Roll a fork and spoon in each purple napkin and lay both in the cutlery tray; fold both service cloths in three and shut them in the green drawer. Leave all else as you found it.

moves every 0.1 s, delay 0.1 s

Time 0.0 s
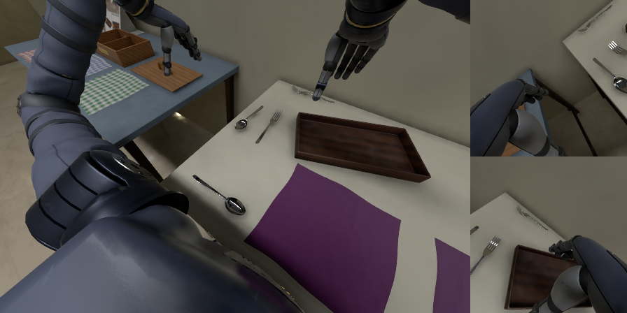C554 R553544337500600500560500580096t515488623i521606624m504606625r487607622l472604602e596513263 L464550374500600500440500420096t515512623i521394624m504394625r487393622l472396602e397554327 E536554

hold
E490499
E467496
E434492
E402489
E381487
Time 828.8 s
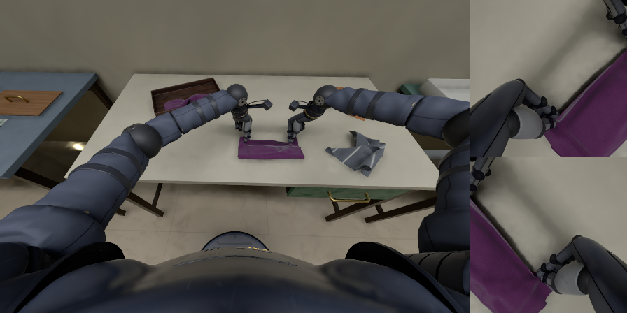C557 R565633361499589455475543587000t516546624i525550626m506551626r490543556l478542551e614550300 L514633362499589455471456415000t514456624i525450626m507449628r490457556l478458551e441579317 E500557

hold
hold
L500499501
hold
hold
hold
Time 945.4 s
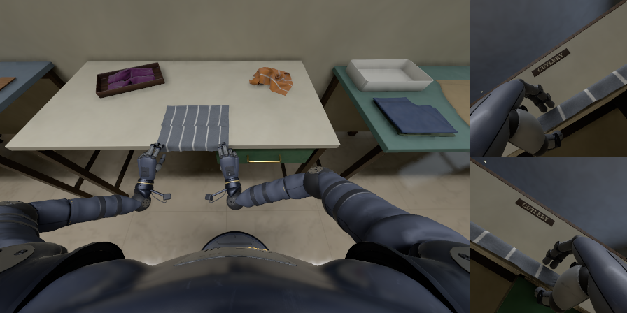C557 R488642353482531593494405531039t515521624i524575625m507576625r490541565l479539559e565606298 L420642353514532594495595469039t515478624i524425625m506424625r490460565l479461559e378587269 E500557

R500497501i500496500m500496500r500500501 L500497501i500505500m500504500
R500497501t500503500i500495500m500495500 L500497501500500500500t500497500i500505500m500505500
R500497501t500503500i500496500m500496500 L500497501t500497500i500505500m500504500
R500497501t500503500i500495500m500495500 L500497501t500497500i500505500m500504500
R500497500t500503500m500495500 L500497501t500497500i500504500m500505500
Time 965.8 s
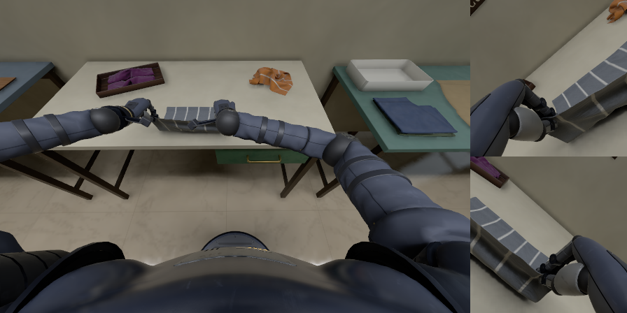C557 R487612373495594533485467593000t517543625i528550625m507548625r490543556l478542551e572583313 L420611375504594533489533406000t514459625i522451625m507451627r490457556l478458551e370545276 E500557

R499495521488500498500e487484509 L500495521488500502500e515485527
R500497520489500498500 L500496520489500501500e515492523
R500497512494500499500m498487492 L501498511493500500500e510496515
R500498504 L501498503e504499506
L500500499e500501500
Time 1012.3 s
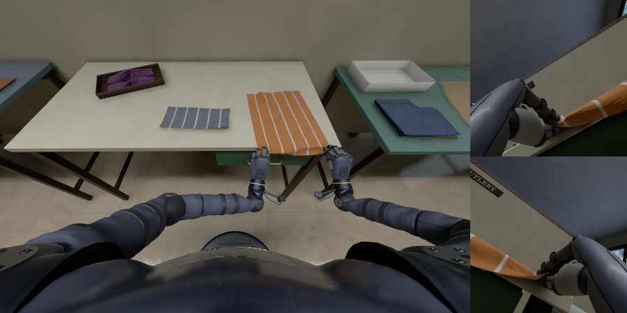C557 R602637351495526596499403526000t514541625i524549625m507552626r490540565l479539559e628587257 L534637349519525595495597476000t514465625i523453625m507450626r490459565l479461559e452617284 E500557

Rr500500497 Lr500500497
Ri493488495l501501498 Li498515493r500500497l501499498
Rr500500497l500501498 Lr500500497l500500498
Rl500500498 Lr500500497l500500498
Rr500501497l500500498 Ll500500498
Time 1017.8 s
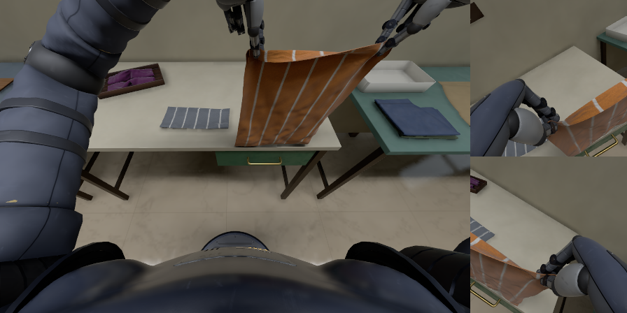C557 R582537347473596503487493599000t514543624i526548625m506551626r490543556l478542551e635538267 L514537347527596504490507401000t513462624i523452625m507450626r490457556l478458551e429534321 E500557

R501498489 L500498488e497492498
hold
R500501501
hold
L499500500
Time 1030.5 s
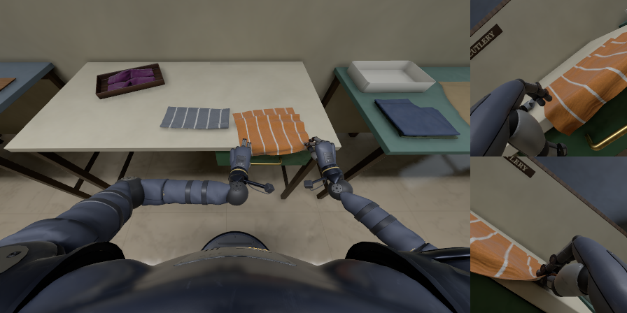C557 R582633355490558581493418557000t514543624i526547625m506551626r490543556l478542551e619601233 L513635344508581558490558419072t515497624i524410625m507410625r490460566l478461560e425607294 E500557

L500505506492500501500
L500510504
L500512504
L499511505500500500500
L499507506
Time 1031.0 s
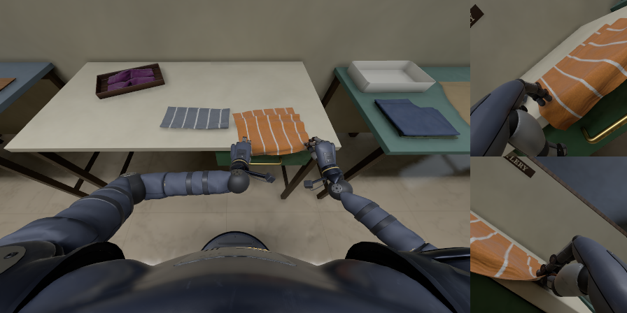C557 R582633355490558581493418557000t514543624i526547625m506551626r490543556l478542551e619601233 L513639347506588547489547412072t515497624i524410625m507410625r490460566l478461560e426606295 E500557

L499502507
L500500508
L500501509e501496505
L500501509
L500500509t500498500
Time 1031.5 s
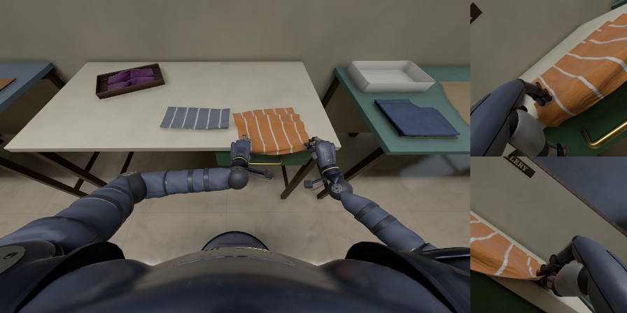C557 R582633355490558581493418557000t514543624i526547625m506551626r490543556l478542551e619601233 L513640351506588547489547413072t515497624i524410625m507409625r490460566l478461560e426605296 E500557

L500500508t500494500i500503500m500503500r500500499l501500499
L499499507502500500500t500498500i500502500m500502500r500499500l501500500
L499497503507501499500
L500495500511501498500t500496500i500504500m500504500
L500494498513501498500t500495500i500505500m500505500
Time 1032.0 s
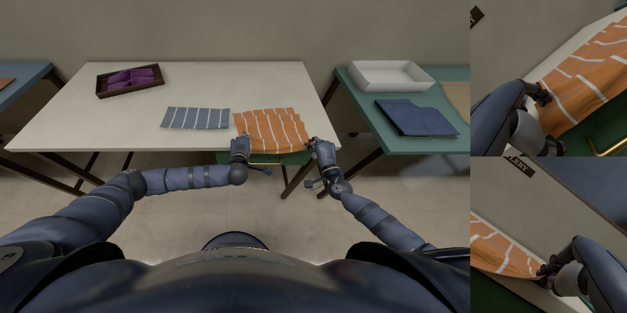C557 R582633355490558581493418557000t514543624i526547625m506551626r490543556l478542551e619601233 L512639355507586551489551415067t515494624i524412625m507411625r490459566l479461560e426605297 E500557

L499495498514501498500i500505500m500505500e498503497
L500499496514500498500t500496500i500502500m500502500e500504496
L501503493515500498500t500489500i499505500m500505500r500500498l500499498
L502506491515501498500t500497500i500502500m500502500r500501500l500499500
L501507491515500498500t500503500i500499500m500501500
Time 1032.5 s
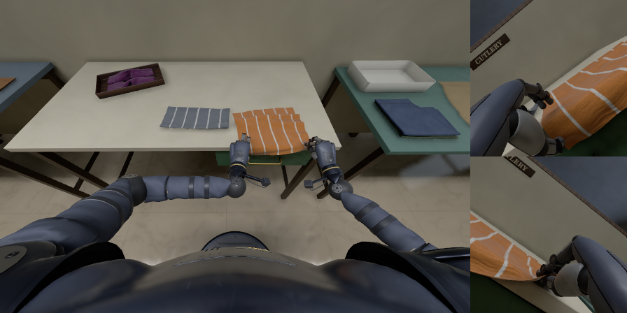C557 R582633355490558581493418557000t514543624i526547625m506551626r490543556l478542551e619601233 L513637353510569572490572432053t515486624i524418625m507417625r490459566l479461559e426608294 E500557

L501506491515500498500i500498500m500499500r500500501l500500501
L502506491516501498500m500499500
L501507491516500498500
L501506492515500498500e513506496
L502506492515501498500e514505497
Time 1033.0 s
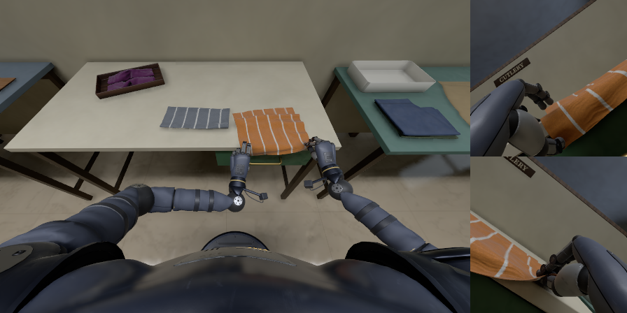C557 R582633355490558581493418557000t514543624i526547625m506551626r490543556l478542551e619601233 L513640349513544589493590456055t515488624i523418625m507418625r490460566l479460560e430613288 E500557

L501506493514501498500e514506495
L501504495508500498500e510504496
L500501499503500499500
L500500500
hold
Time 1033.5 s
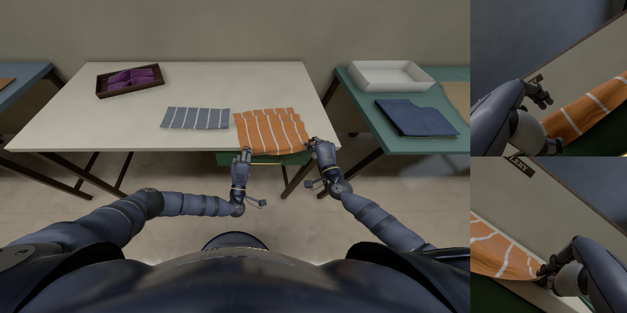C557 R582633355490558581493418557000t514543624i526547625m506551626r490543556l478542551e619601233 L514642346516526595496597475055t515488624i523418625m507418625r490460566l479460560e436615287 E500557

hold
L499490502492499501500t500495500i500504500m500504500
L499480503484499502500t500488500i500512500m500512500
L499475504482499503500t500488500i500512500m500512500
L500475504482500503500t500493500m500507500
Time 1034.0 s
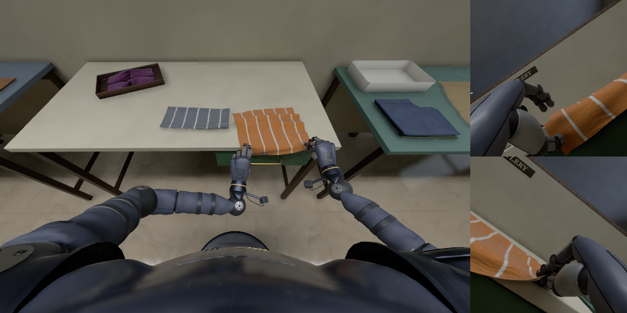C557 R582633355490558581493418557000t514543624i526547625m506551626r490543556l478542551e619601233 L514637347514541590494591460040t515481624i524426626m507426625r490460566l479460560e431613288 E500557

L500476504482500502500t500494499i500503499m500503499r500500499l500500499e489489510
L500478506483499502500t500499500i500503500m500503500r500500499l500501500
L499486515484499503500t500497500i500504500m500504500r500501500
L498494526484500503500t500497500r500500501
L498499533485500502500t500496500i500505500m500504500e501485517
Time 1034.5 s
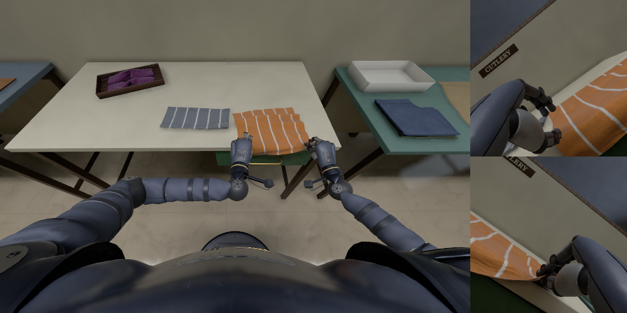C557 R582633355490558581493418557000t514543624i526547625m506551626r490543556l478542551e619601233 L514627352510568572490573432026t515474624i523433625m507433625r490460566l478461560e426608293 E500557

L499501536485499501500t500496500i500504500m500504500e504484518
L499501536485499501500t500496500i500504500m500504500e506484517
L498501536485500502500t500496500i500505500m500504500e507483517
L498501536485500502500t500496500m500504500e509482518
L498502534486499502500t500496500i500505500m500504500e511483517
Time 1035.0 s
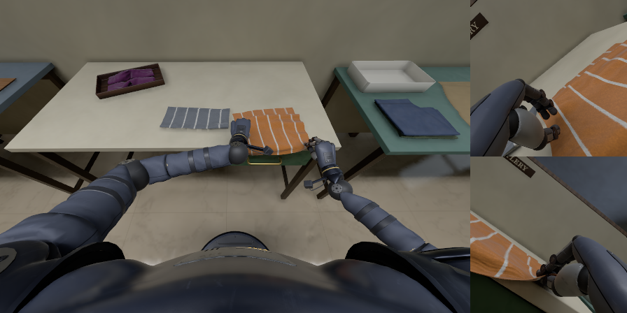C557 R582634355490558581493418557000t514543624i526547625m506551626r490543556l478542551e619601233 L513629371506587550489550414013t515468624i524440625m506439625r490460566l478461560e428599303 E500557

L499504525490500501500t500496500m500504500
L499506514494500500500t500496500
L499509506497500500500t500493498i499504499m500503499r500500499l501499499
L500510503t499499500i500501500m500501500l501500500
L500509503t500495498i500503499m500503499l500500499
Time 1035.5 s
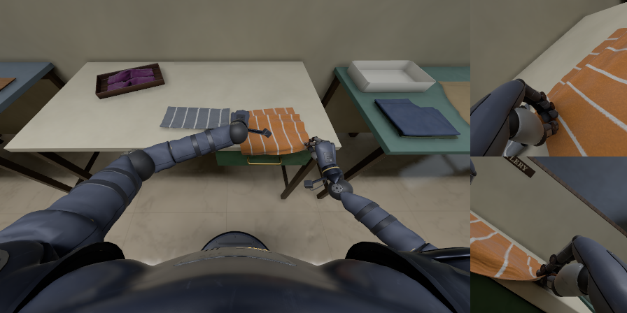C557 R582633355490558581493418557000t514543624i526547625m506551626r490543556l478542551e619601233 L512632381505593537488537408001t516461623i523446625m506444625r490460566l479461559e432594308 E500557

L500505505t500502501i501498501m500500501l500500501
L499503507t500499500i500501500m500501500l500499500
L499500508t500496499i499503499m499502499r500500497l500499498
L499501508t500495499m499503499l501500497
L500500508t500498499m500501499r500500497l501500497
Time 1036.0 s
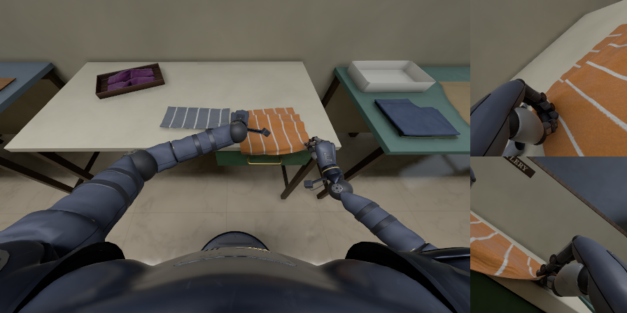C557 R582633355490558581493418557000t514543624i526547625m506551626r490543556l478542551e619601233 L512634384505593537488537408000t515458623i523447625m506447624r490460564l479460558e434594308 E500557

L500499508t500501500i501500500r500500497l500500498
L500500508m500499500r500499498l500500498
L500500508t500502501m500499501
L500500508r500499500l500500501
L500500507r500500501
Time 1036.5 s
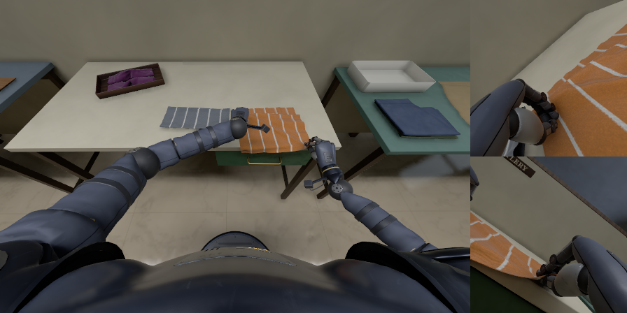C557 R582633355490558581493418557000t514543624i526547625m506551626r490543556l478542551e619601233 L512634389505593537488537408000t515459623i524448625m506446624r490459561l479460555e436593309 E500557

L499500505i500499500
L499498502t500503501i500497501m500497501r500500502
L500495500t500508501i500492501m500493501l500500502e499495503
L500490500t500510501i500490501m500490501r500500502
L500486498t500504500i500496500m500497500r500500502l500500502
